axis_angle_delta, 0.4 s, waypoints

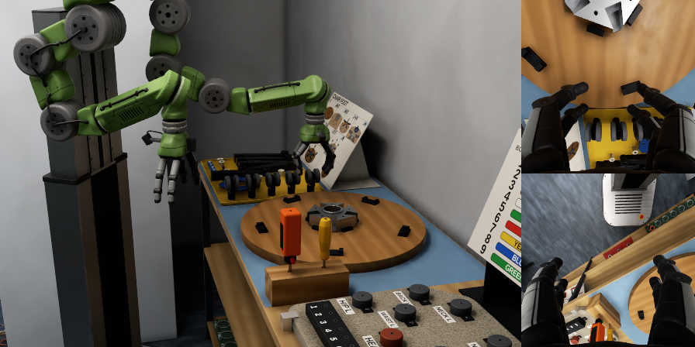R 267 -181 231, 0 0 -100, 0 100 0, 126, tips 18 -74 147, 18 74 147, -18 74 147, -18 -74 147. L 486 338 142, 0 -2 -100, -87 -50 1, 69, tips 18 49 147, 18 -36 147, -18 -39 147, -18 39 147. Base. Camera 966 -1565 782, -31 90 -32, 95 32 -1

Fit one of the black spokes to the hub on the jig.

right position: 0.0 0.0 0.0; rotation: -0.24 -0.97 -0.01 0.1
left position: -5.7 6.0 0.2; rotation: -0.01 0.02 -1.00 17.2; gripper: 4.2; thumb: 0.0 -1.9 0.0; index: 0.0 1.1 0.0; middle: 0.0 1.3 0.0; ring: 0.0 -1.3 0.0
